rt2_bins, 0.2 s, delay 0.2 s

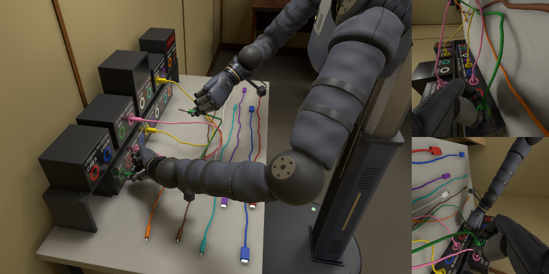R 433 108 192, 78 0 -62, 0 100 0, 3, tips 15 33 125, 16 56 127, 6 45 64, -10 43 57, -22 41 52. L 595 257 49, 81 4 -58, -5 100 0, 5, tips 13 -32 124, 17 -59 127, 7 -45 63, -10 -43 56, -22 -41 51. Base. Camera 265 830 673, 15 -77 -61, -98 -19 0

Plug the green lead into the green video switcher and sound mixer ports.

0 128 128 128 128 128 128 255 128 128 128 128 128 128 128 128 128 128 128 128 128 128 128 120 128 128 127 135 123 226 128 126 128 127 128 128 128 129 132 128 129 132 129 129 131 128 128 128
